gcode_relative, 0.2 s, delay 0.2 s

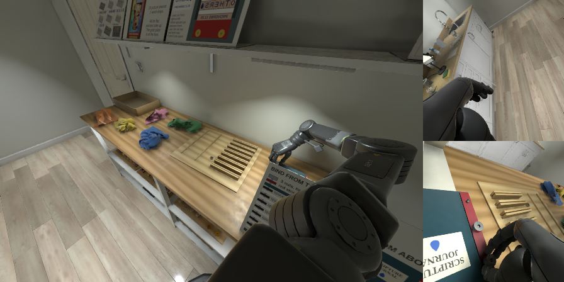R 187 -665 66, 0 0 -100, 62 79 0, 16, tips 15 31 124, 24 61 125, 6 62 125, -10 40 66, -22 39 59. L 276 380 344, 0 0 -100, -87 -50 0, 96, tips 15 12 123, 21 -106 124, 4 -106 125, -13 -107 122, -28 -104 102. Base. Head -43 39. Camera 53 -60 622, 57 -53 -62, -68 -73 0

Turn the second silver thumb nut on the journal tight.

T1 G91 G1 X-0.1 Y0.2 Z-0.4 A0.3 B-0.1 C-21.3 S0.0
T1 M100 (index) -0.3 -0.9 0.7
T1 M100 (middle) 0.1 -2.0 1.0
T1 M100 (ring) 0.0 0.1 -2.1
T1 M100 (little) 0.1 0.2 -1.3
